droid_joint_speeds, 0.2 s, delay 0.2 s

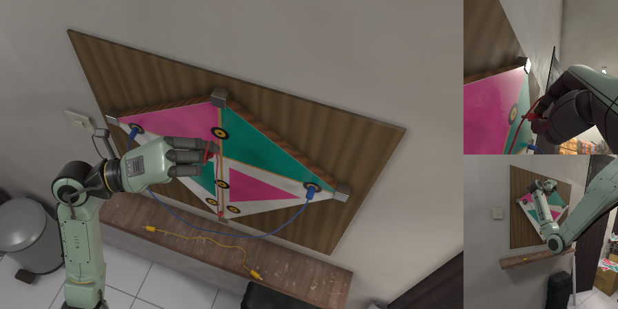R joints -7 27 124 -84 -73 50, 615 -183 1395, 50 -78 -38, -10 -49 86, 0, tips 19 45 147, 24 71 150, 9 54 76, -13 52 68. Torso joints 725. Camera 204 -341 2106, 50 14 -85, 26 -97 0

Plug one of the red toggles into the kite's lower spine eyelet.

[0.00, 0.00, 0.00, 0.00, 0.00, 0.00, 1.00, 0.000, 0.000, 0.000, 0.000, 0.000, 0.000, 0.000, 0.000, 0.000, 0.000, 0.000, 0.000, 0.000]
